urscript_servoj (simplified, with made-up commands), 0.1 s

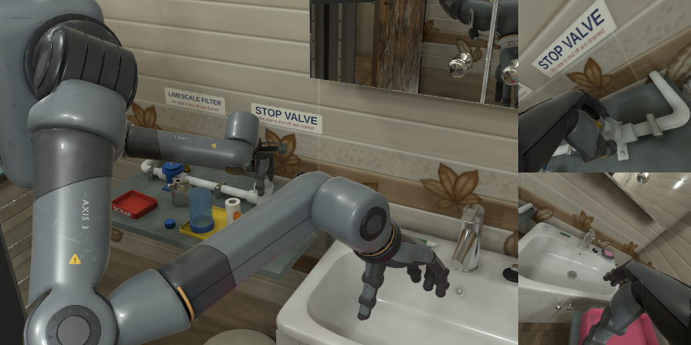R joints -32 35 15 131 38 -63 4, 389 -425 216, 1 1 -100, 100 0 1, 96, tips 17 -13 122, 29 106 123, 6 107 125, -18 107 121. L joints 16 18 -41 79 -14 -77 90, 568 184 68, 1 0 -100, -72 -69 0, 38, tips 16 -20 123, 26 -74 125, 6 -74 124, -14 -42 56. Torso joints 910. Base. Camera -157 -917 819, 48 74 -48, 82 -56 -5
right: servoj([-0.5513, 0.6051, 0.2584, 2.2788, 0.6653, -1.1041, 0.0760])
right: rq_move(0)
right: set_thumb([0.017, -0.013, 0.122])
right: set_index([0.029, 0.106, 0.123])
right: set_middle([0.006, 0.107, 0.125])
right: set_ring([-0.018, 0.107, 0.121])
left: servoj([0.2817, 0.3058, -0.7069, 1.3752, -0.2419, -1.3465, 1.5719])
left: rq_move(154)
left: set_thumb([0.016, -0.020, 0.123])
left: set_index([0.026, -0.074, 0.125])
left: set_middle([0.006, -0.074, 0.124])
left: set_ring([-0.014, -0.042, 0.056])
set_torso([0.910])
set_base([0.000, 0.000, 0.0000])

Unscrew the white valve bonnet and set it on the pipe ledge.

right: servoj([-0.5479, 0.6060, 0.2564, 2.2768, 0.6644, -1.1057, 0.0777])
left: servoj([0.4086, 0.1749, -0.6857, 1.1660, -0.2216, -1.5958, 1.9295])
left: rq_move(194)
left: set_thumb([0.021, -0.046, 0.116])
left: set_index([0.025, -0.062, 0.122])
left: set_middle([0.006, -0.063, 0.121])
left: set_ring([-0.013, -0.042, 0.056])
